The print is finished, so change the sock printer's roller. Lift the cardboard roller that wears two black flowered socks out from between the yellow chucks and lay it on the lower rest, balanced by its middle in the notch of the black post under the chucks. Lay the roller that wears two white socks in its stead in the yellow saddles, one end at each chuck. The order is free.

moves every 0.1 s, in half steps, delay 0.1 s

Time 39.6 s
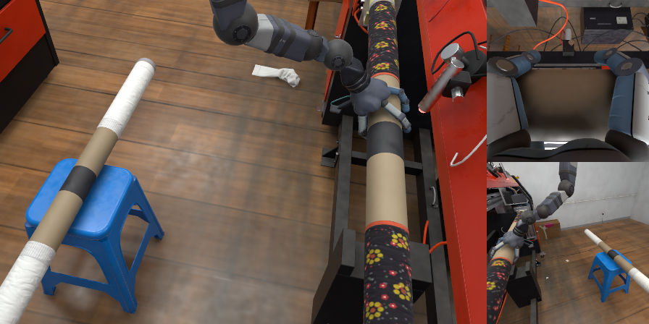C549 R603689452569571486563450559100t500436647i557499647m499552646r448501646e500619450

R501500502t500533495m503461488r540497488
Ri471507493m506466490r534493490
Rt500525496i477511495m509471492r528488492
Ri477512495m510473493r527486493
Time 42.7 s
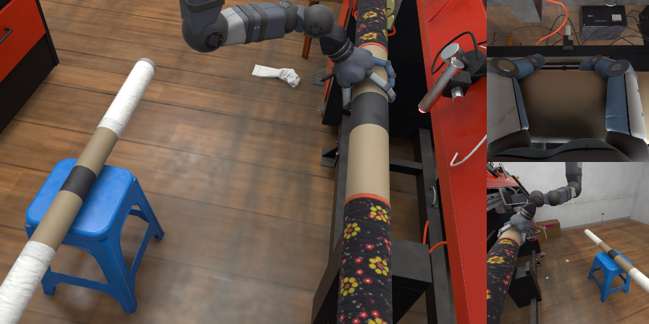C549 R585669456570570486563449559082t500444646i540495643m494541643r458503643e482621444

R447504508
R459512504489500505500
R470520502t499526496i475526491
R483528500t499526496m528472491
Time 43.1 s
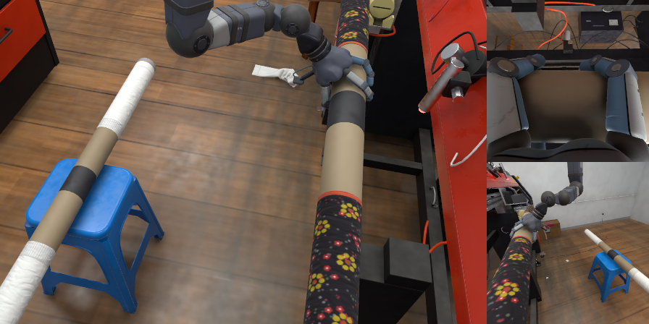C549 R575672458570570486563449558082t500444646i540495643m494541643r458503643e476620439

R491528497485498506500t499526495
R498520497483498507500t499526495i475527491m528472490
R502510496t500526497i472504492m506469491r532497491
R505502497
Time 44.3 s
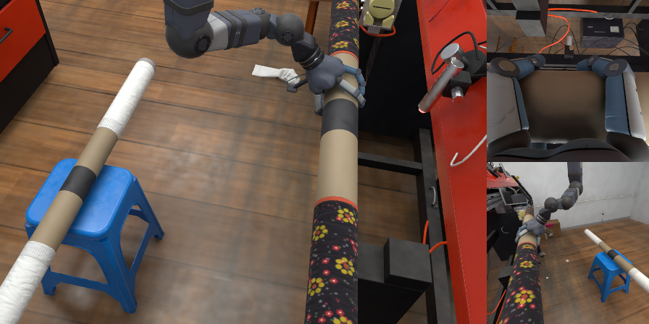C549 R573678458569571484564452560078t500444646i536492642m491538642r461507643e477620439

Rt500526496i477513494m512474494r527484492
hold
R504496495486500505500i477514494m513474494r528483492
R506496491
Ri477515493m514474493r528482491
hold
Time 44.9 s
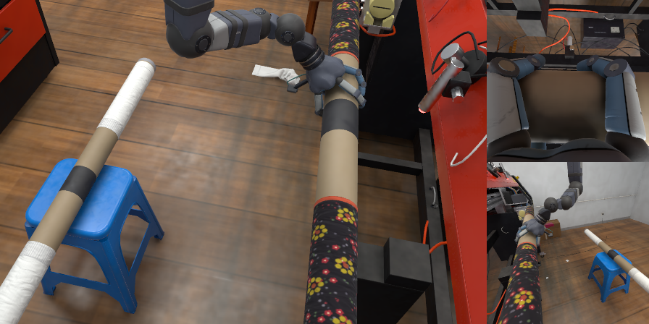C549 R574678457568571484564453561079t500444646i536492642m491538642r461507643e477620440

R503496498i477516493r528481491
hold
Ri477517493m515474493r528479490
R502498496
R502506496e499510498
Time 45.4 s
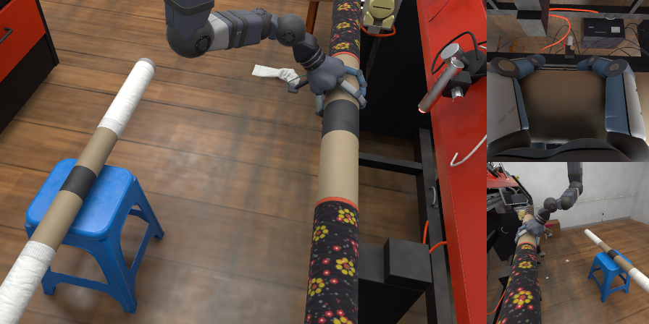C549 R574678457568571484564453561079t500444646i536493642m491538642r461506643e477620440

R502516496i477518493m516475494r528478490e499522498
R502524496e501532502
R504528499r528477490e504538502
R503536498e505542504
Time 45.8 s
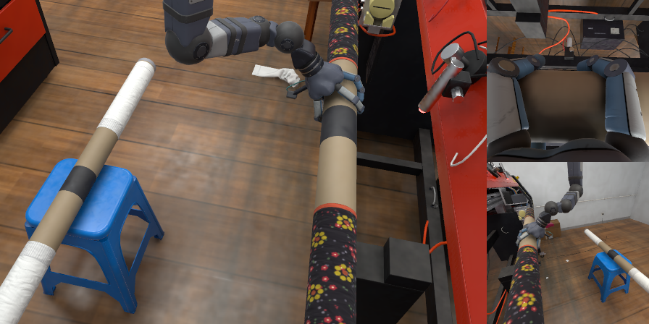C549 R574684457569571485563452561079t500444646i536493642m491538642r461506643e476626439

R503544498i477519493m517475494r528476490e505542504
R505546497e505542504
R505542497i476520493m518475494r527475490e505542504
R503536498e504542502
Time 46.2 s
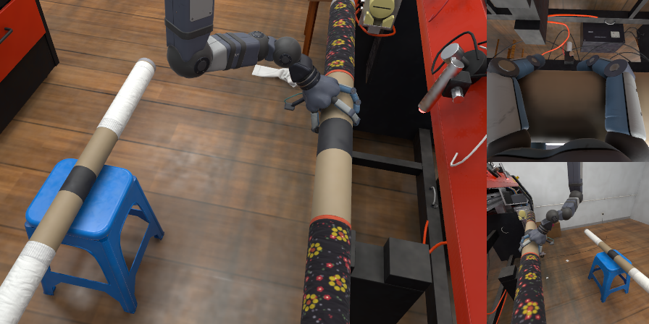C549 R574695457569571485563452561079t500444646i536493642m491538642r460506643e477635439

R503534498r527474490e504542502
R503536498e505542504
R505534497i476521492r527473490e505542504
R503536498e505542504
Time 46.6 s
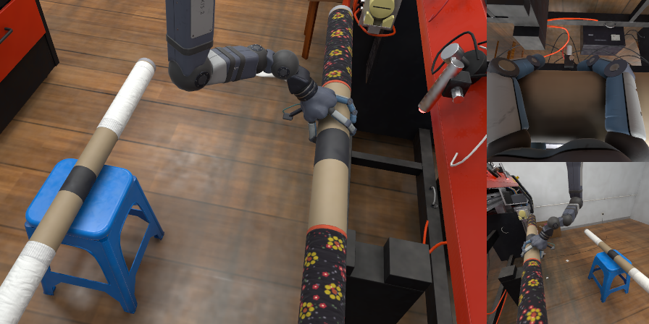C549 R574703457569571485563452561079t500444646i537493642m491539642r460506643e477644439

R503536498i476522492m519475494e504542502
R503534498e504542502
R505536497e505542504
R505536497m520475493r528472489e505542504
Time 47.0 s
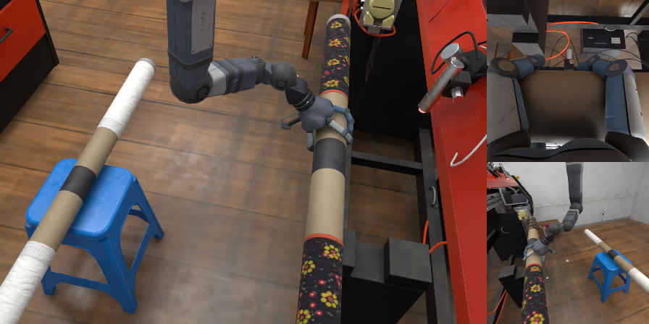C549 R574712457569571485563452561079t500444646i537494642m491539642r460506643e477653439

R503536498e504542502
R503534498e504542502
R503538498i476523492m521475493e504542502
R503536498e505542504
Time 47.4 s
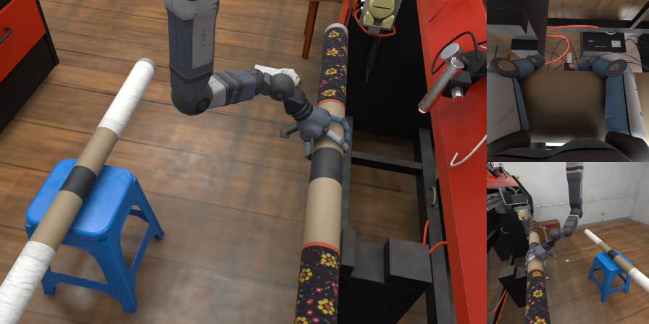C549 R574721457569571485563452561079t500444646i537494642m491539642r460506643e477662439

R503534498e505542504
R503534498e505542504
R505538497m522475493r527472489e505542504
R505536497e505542504
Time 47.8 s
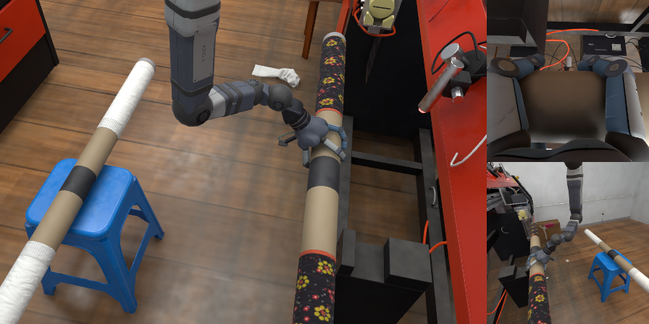C549 R574730457569571484563452561079t500444646i537494643m492539642r460506643e477670439

R505534497e504542502
R503536498i476524491m523475493e504542502
R503536498e504542502
R503536498e505542504
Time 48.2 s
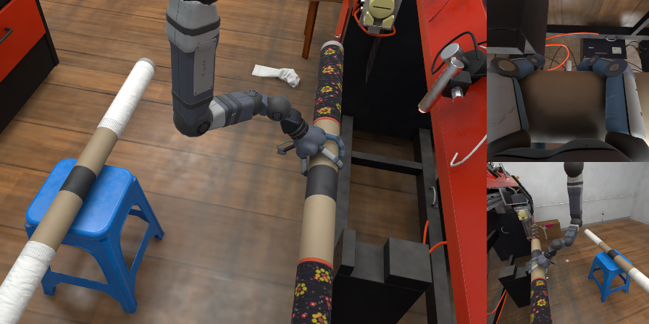C549 R574739457569571485563452561079t500444646i537494642m492539642r460506643e477679439

R503536498e505542504
R503536498i476525491m524475492e505542504
R505536497e505542504
R505534497e504542502
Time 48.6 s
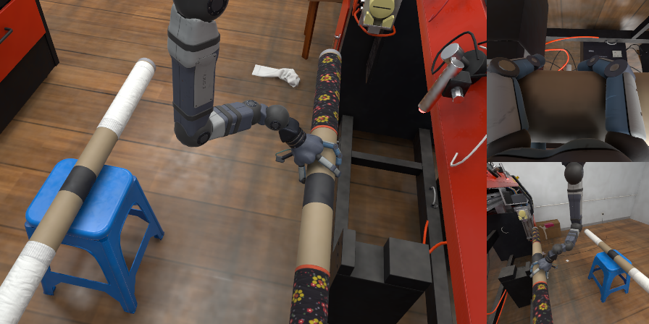C549 R574748457569571484563452561079t500444646i537494642m492539642r460506643e477688439

R503526498e504542502
R503518498e504536502
R503510498i476526491m525475493e506524505
R506504498
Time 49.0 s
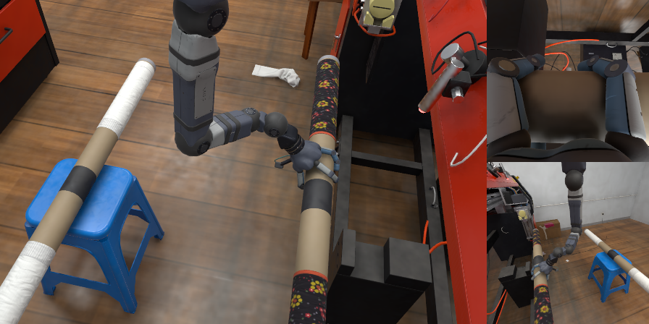C549 R573753457569571484563452561079t500444646i537494642m492539642r460506643e476695439

hold
hold
Ri476527491m526474492
hold
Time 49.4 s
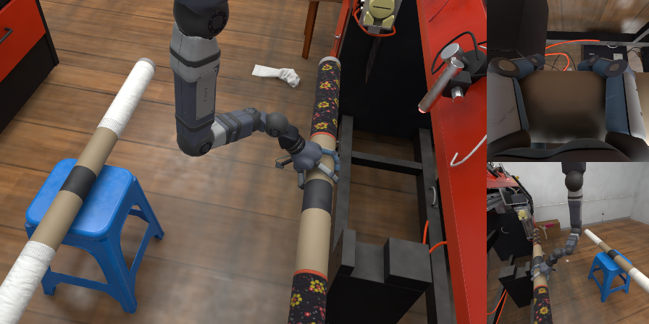C549 R574753457568571484564453561079t500444646i537494642m492539642r460506643e477695440

R502496496
R505496494
R510496490
R522496482
R532496476487500502500t499526495i476528490m527474491
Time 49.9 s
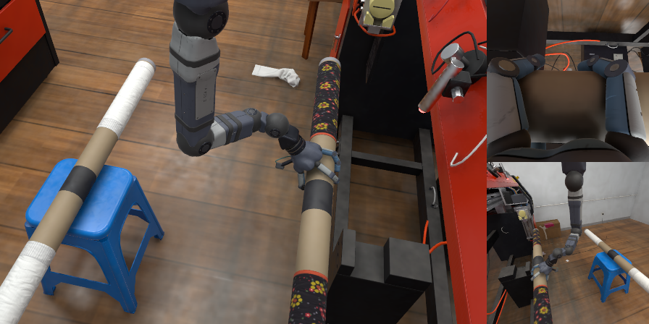C549 R575753456568571484564453561079t500444646i537494642m492539642r460506643e478695441

R542494469
R552494462
R561492455t500526496i475506492m508472492r529494491
R568494451487500502500
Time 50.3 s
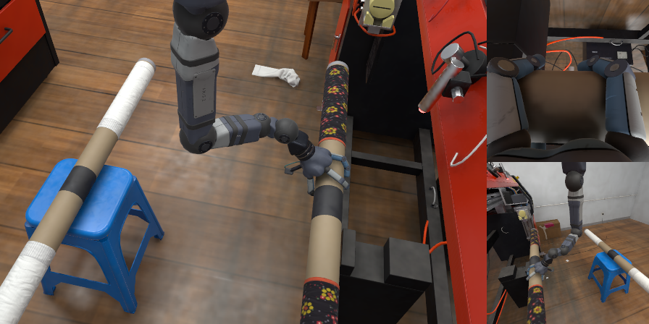C549 R584754450569571483564452561079t500444646i537494642m492539642r460506643e481696444

R571492448488500501500
R573492447
R573490447
R571490451487502502500
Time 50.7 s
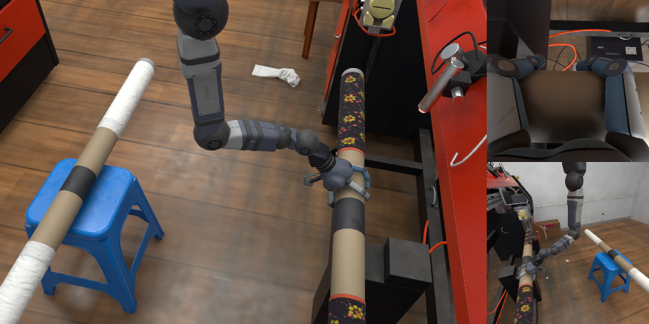C549 R598754439570570484563451560077t500444646i536491642m491537642r461508642e492695446

R564492456
R554498463487500502500
R543506470
R531516478
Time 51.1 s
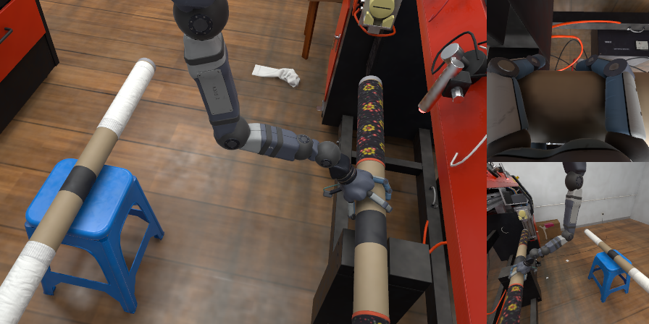C549 R610755431570569483563451560077t500444646i536491642m491537642r461508642e504693445

R521528488
R512536492
R507538495
R506538498
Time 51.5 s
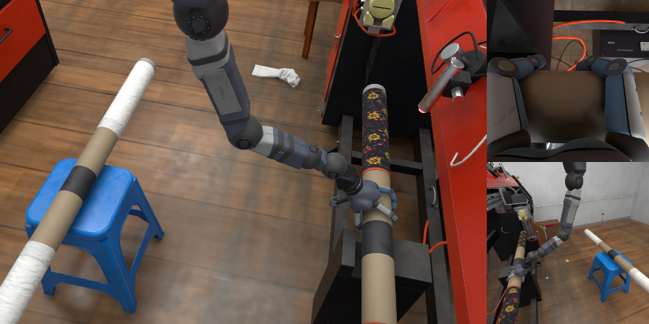C549 R614763428571569483563450560077t500444646i536491642m491537642r461508642e510691444

R504530499
R504520499
R502514499
R501510497
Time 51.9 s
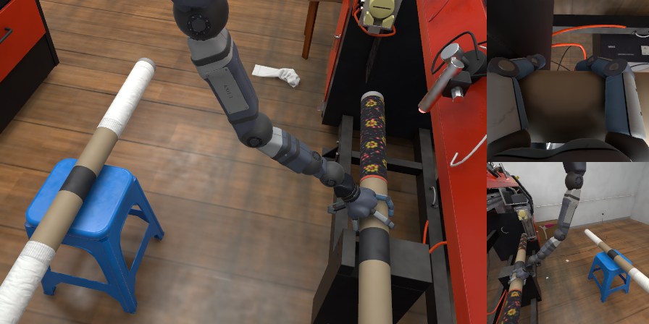C549 R614771429571568483562450560077t500444646i536491642m491537642r461508642e516689444

R502508499
R503504498
R503500498
hold
